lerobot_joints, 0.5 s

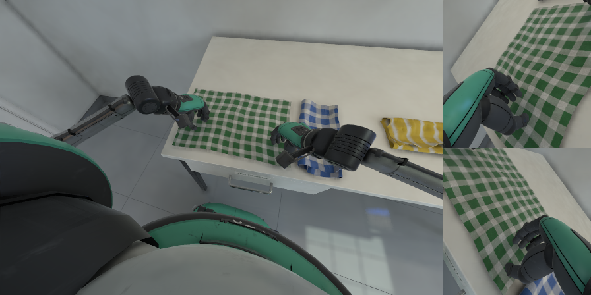R joints 58 58 -76 136 33 -63 49, 387 -73 827, 2 1 -100, 84 54 2, 36, tips 15 21 124, 21 72 125, 4 72 125, -13 73 121, -28 74 109. L joints 0 60 -8 136 45 -65 20, 404 207 839, 1 0 -100, -90 43 -1, 31, tips 15 -24 124, 21 -70 126, 4 -70 126, -12 -71 122, -27 -72 109. Torso joints 226. Base. Head 17 54. Camera 129 22 1257, 43 17 -89, 29 -96 -4
{"right_j1.pos": 58.4, "right_j2.pos": 58.2, "right_j3.pos": -76.1, "right_j4.pos": 135.8, "right_j5.pos": 33.1, "right_j6.pos": -62.9, "right_j7.pos": 49.0, "right_grip.pos": 37, "right_thumb_x.pos": 15.0, "right_thumb_y.pos": 21.0, "right_thumb_z.pos": 124.3, "right_index_x.pos": 20.8, "right_index_y.pos": 71.8, "right_index_z.pos": 125.1, "right_middle_x.pos": 3.9, "right_middle_y.pos": 71.6, "right_middle_z.pos": 124.9, "right_ring_x.pos": -12.8, "right_ring_y.pos": 72.6, "right_ring_z.pos": 121.3, "right_little_x.pos": -27.7, "right_little_y.pos": 73.9, "right_little_z.pos": 108.9, "left_j1.pos": 0.4, "left_j2.pos": 60.0, "left_j3.pos": -8.3, "left_j4.pos": 136.4, "left_j5.pos": 45.0, "left_j6.pos": -64.5, "left_j7.pos": 20.0, "left_grip.pos": 32, "left_thumb_x.pos": 15.3, "left_thumb_y.pos": -24.2, "left_thumb_z.pos": 124.3, "left_index_x.pos": 20.9, "left_index_y.pos": -70.4, "left_index_z.pos": 125.6, "left_middle_x.pos": 4.1, "left_middle_y.pos": -70.2, "left_middle_z.pos": 125.7, "left_ring_x.pos": -12.5, "left_ring_y.pos": -70.6, "left_ring_z.pos": 121.7, "left_little_x.pos": -27.3, "left_little_y.pos": -72.3, "left_little_z.pos": 109.2, "t1.pos": 226.0, "forward.pos": 0.0, "left.pos": 0.0, "turn_left.pos": 0.0, "pan.pos": 17.2, "tilt.pos": 54.5}

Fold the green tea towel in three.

{"right_j1.pos": 61.9, "right_j2.pos": 63.3, "right_j3.pos": -76.5, "right_j4.pos": 133.9, "right_j5.pos": 49.1, "right_j6.pos": -51.9, "right_j7.pos": 26.8, "right_grip.pos": 37, "right_thumb_x.pos": 14.9, "right_thumb_y.pos": 21.3, "right_thumb_z.pos": 124.3, "right_index_x.pos": 20.8, "right_index_y.pos": 71.9, "right_index_z.pos": 125.0, "right_middle_x.pos": 4.6, "right_middle_y.pos": 71.2, "right_middle_z.pos": 125.4, "right_ring_x.pos": -12.8, "right_ring_y.pos": 72.7, "right_ring_z.pos": 121.3, "right_little_x.pos": -27.7, "right_little_y.pos": 74.1, "right_little_z.pos": 108.9, "left_j1.pos": 34.6, "left_j2.pos": 41.0, "left_j3.pos": -31.6, "left_j4.pos": 116.7, "left_j5.pos": 50.1, "left_j6.pos": -72.9, "left_j7.pos": 2.7, "left_grip.pos": 33, "left_thumb_x.pos": 15.4, "left_thumb_y.pos": -23.4, "left_thumb_z.pos": 124.4, "left_index_x.pos": 20.9, "left_index_y.pos": -70.8, "left_index_z.pos": 125.7, "left_middle_x.pos": 4.1, "left_middle_y.pos": -70.3, "left_middle_z.pos": 125.8, "left_ring_x.pos": -12.5, "left_ring_y.pos": -70.8, "left_ring_z.pos": 121.6, "left_little_x.pos": -27.3, "left_little_y.pos": -72.5, "left_little_z.pos": 109.2, "t1.pos": 226.0, "forward.pos": 0.0, "left.pos": 0.1, "turn_left.pos": 0.0, "pan.pos": 17.2, "tilt.pos": 54.4}
